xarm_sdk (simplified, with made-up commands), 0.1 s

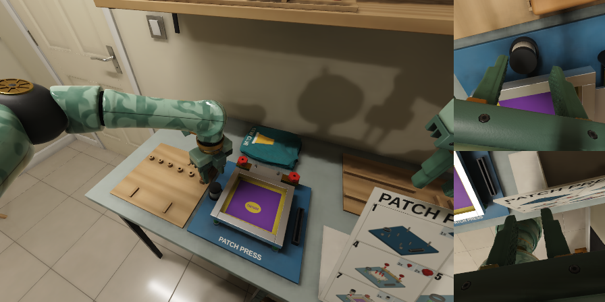R 314 -311 325, 0 -1 -100, -39 -92 1, 28. L 490 49 110, 2 0 -100, 66 -75 1, 48. Base. Camera 150 1 550, 71 1 -71, 2 -100 0
right.set_servo_cartesian([314.0, -310.9, 324.5, 179.6, -0.1, -22.8])
right.set_gripper_position(213)
left.set_servo_cartesian([489.9, 49.2, 109.8, 179.5, -0.8, 41.0])
left.set_gripper_position(374)
base.move(0.0, 0.0, 0.0)

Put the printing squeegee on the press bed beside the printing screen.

right.set_servo_cartesian([314.1, -310.8, 324.5, 179.6, -0.1, -22.8])
left.set_servo_cartesian([493.9, 50.1, 110.8, 179.1, -1.1, 32.1])
